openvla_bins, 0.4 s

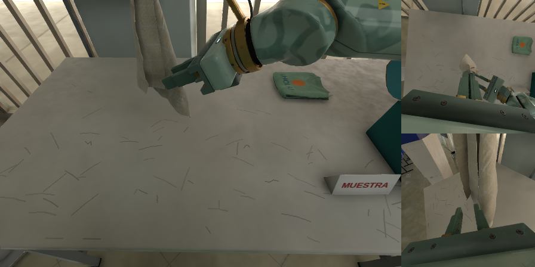R -47 -104 342, -80 11 59, 35 -72 60, 27. L -95 -264 212, 0 34 94, 99 13 -5, 2. Base. Head 0 50. Camera 414, 0 -64 -77

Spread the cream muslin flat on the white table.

121 126 137 128 128 128 63 128 128 128 128 128 128 0 128 128 128 128 128
